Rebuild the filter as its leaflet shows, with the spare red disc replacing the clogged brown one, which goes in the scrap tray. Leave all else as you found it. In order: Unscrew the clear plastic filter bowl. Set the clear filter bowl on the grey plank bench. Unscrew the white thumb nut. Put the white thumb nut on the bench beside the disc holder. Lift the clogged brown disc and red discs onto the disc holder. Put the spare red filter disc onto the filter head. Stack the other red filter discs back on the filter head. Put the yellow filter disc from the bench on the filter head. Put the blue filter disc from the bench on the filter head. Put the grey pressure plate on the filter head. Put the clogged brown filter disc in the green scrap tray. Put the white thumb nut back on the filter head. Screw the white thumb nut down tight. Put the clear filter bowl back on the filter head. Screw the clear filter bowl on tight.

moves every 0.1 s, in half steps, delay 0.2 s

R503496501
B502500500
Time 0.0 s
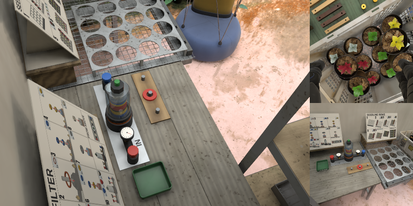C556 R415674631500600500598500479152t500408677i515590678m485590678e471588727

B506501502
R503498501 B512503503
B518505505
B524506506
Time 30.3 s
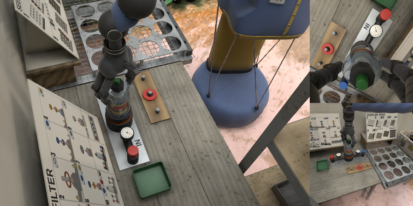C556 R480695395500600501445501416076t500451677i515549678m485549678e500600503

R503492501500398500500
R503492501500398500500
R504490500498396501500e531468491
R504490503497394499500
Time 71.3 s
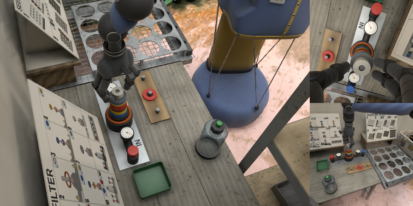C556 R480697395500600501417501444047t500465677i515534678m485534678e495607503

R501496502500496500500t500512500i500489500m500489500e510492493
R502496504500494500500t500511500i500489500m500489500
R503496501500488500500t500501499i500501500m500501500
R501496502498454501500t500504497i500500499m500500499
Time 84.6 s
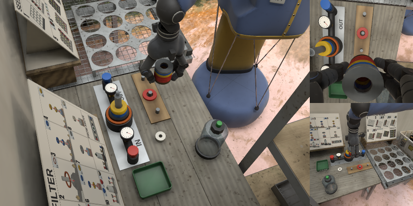C556 R516690405500600500593500536049t500464676i515535678m485535678e506588515

R499582503
R501588502
R504592503
R504592503
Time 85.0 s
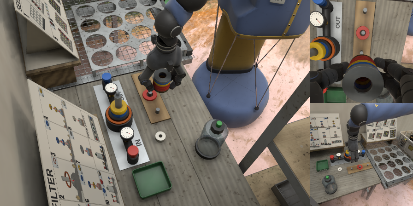C556 R515705405500600501593500536049t500464676i515535678m485535678e500595512

R502588504
R502582504
R502564504
R502550504
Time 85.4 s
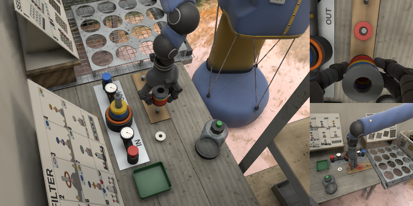C556 R515725405500600501593500536049t500464676i515535678m485535678e495604507

R502538504
R504532503
R503522501
R501512502
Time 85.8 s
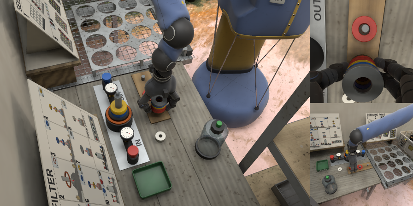C556 R515737405500600500593500536049t500464676i515535678m485535678e493609505

R501502502
hold
hold
Rt500506499i500496499m500496499
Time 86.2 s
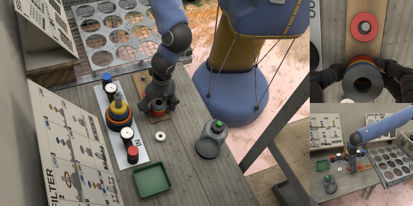C556 R515739405500600500593500536049t500464676i515535678m485535678e492610504

R501500502498504501500t500499500i500499500m500499500
Rt500498500i500501500m500502500
R501496502t500498500i500503500m500503500
R503482501t500497499i500505500m500505500
R504464503t500494500i500508501m500508501
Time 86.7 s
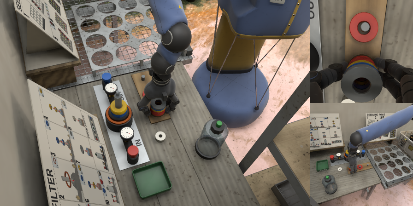C556 R515740405500600500594500535052t500461677i515536677m485536678e492611505

R504436503t500495500m500506500
R500420504m500503500
R497428508i500501500
R495452521
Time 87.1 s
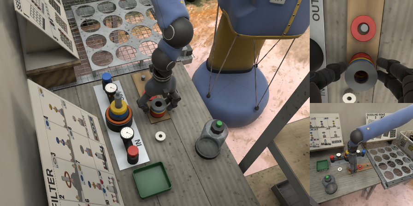C556 R515731405500600499594500535065t500456676i515543678m485543678e494605509

R484478548
R473498575
R471518584
R475536574
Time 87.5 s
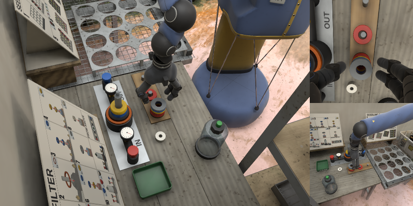C556 R512723412500600499594500535065t500455676i515543678m485543678e490605519

R485554546
R497566520
R501552506503500501500
R502530504
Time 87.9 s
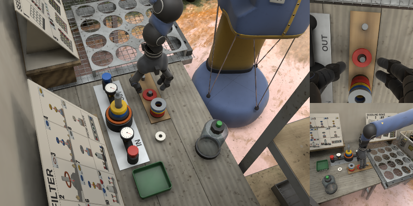C556 R508732424500600499594500535065t500455676i515543678m485543678e484613526

R502510504
hold
hold
hold
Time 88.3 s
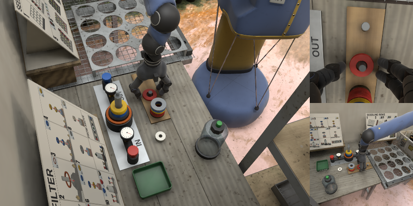C556 R508738425500600500594500535065t500455676i515543678m485543678e483615525

hold
hold
hold
R501496502
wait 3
R504496503500502500500t500508500i500491500m500492500
R505498502500504500500t500512500i500488500m500488500
R505498502500504500500t500512500i500488500m500488500
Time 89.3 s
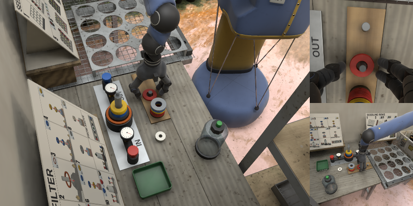C556 R508738425500600500594500534062t500457677i515542678m485542678e483615525

Rt500512500i500487500m500488500
Rt500501500i500499500m500497500
Rt500504498i500497498m500498499
hold
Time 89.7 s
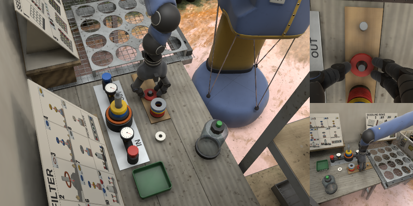C556 R508738425500600500595500532041t500467677i515531679m485531678e483615525

R501496502t500506499i500495499m500496499
R501482502
R501464502t500505499i500495499m500495499
R501434502t500505499i500495499m500496499
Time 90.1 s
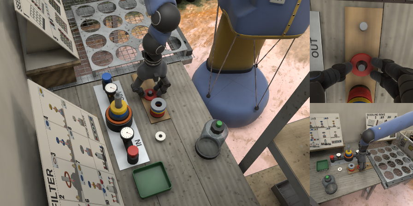C556 R508737425500600500595500532033t500472676i515527677m485528677e483615525

R500410500t500505499i500495499m500496499
R495394494t500501501i500498501m500498501
R489390488t500501502i500498502
R479392477t500501502m500498502
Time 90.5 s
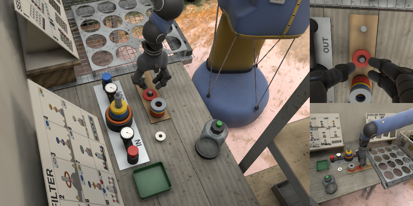C556 R507720424500600500595500532024t500477675i515523677m485524677e487606529

R470398468t500502501i500497501m500497501
R459412456t500501500i500498500m500499500
R449422445t500506498i500494498m500495498
R440438436t500501500i500499500m500498500e564448436
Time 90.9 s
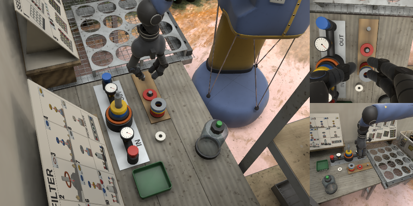C556 R501699417501600500595500532021t500478677i515521679m485522678e496595527

R433452431e564456424
R432464429
R434478433i500501500
R449490450t500499500
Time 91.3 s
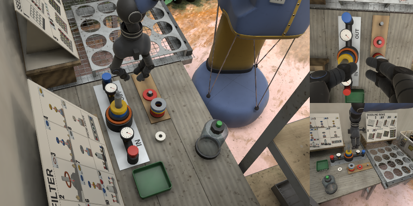C556 R488689402501600501595499532018t500479676i515519678m485520678e508587512

R468496469
R487496489
R497496499
hold
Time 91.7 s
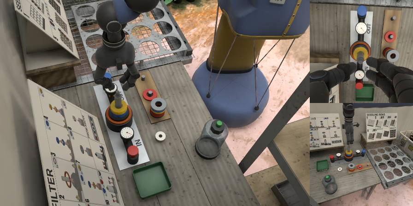C556 R480688394501600501595499533019t500478676i515520678m485520678e512587503

hold
hold
hold
R511496512t500492500i500509500m500508500
R522496525t500483500i500517500m500516500
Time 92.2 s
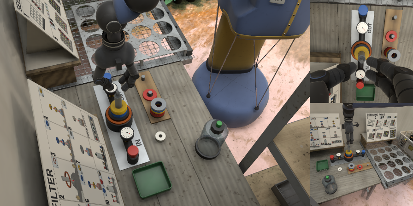C556 R480688394500600500595500533019t500478676i515520678m485520678e512588503

R540500543t500478500i500522500m500522500
R554506558
R564514568t500492500
R567526569
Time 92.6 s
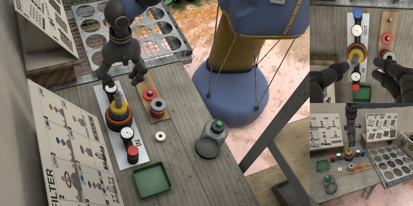C556 R487689402500600500595500532060t500457677i515540678m485540678e508587513

R565540566
R561554561
R552566552
R542576546
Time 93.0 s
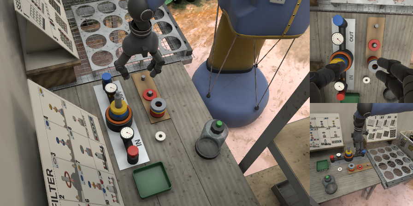C556 R500698416499600499595501532065t500455677i515543678m485544678e500591526

R533586537
R525592527
R518594518
R513594511
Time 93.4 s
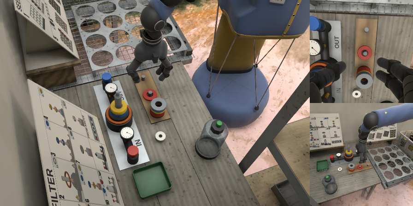C556 R507716423500600500595500532066t500455677i515543678m485544678e492600529

R506586508
R502572504
R502546504
R504524503
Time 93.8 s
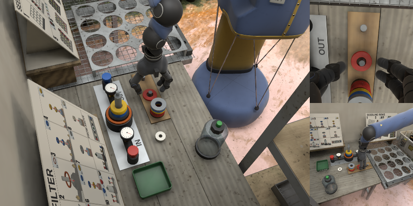C556 R508735425500600501595500532066t500455677i515543678m485544678e486610525

R503506501
R501500502
hold
hold
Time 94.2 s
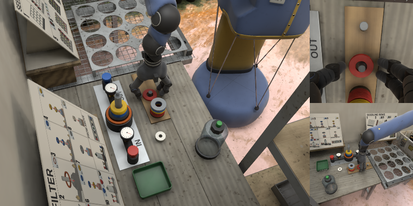C556 R508739425500600500595500532066t500455677i515543678m485544678e485612524

R503496501500502500500t500504500i500496500m500496500
R504496500500504500500t500512500i500488500m500488500
Rt500512500i500488500m500488500
Rt500512500i500488500m500487500
Rt500501499i500499499m500499499
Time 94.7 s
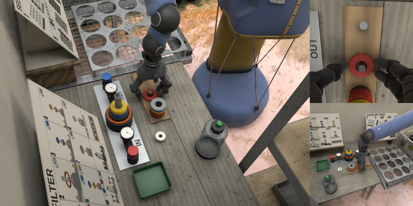C556 R508739424500600500595500531051t500462677i515536678m485537678e485612524

Rt500505498i500497498m500496498
Rt500506498m500497498
R503494501i500496499m500496499
R504482503
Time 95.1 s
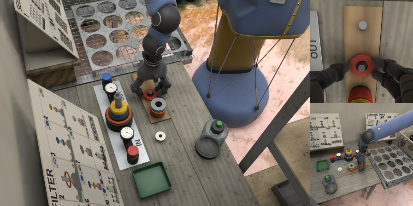C556 R508739424500600500595500531046t500465676i515534678m485534678e485612524

R501464502
R501434502t500503500i500497500m500497500
R499408498t500504500i500497500m500496500
R496394493t500505501i500495501m500495501
